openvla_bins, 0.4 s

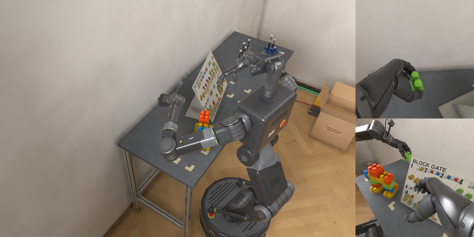R 311 -201 2005, -11 97 24, -99 -14 10, 80, tips 15 -1 124, 21 94 125, 4 94 125, -13 95 122, -28 96 107. L -54 -110 1954, 21 15 96, 93 27 -25, 50, tips 15 -14 124, 21 -79 126, 3 -79 126, -13 -71 121, -27 -73 109. Base. Camera 1540, 0 -69 -72

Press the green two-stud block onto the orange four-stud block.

128 128 128 128 128 128 212 128 128 128 128 128 128 128 128 128 128 128 128 128 128 128 156 125 99 128 170 170 94 128 130 128 128 128 128 128 128 128 128 128 128 128 128 128 128 128 128
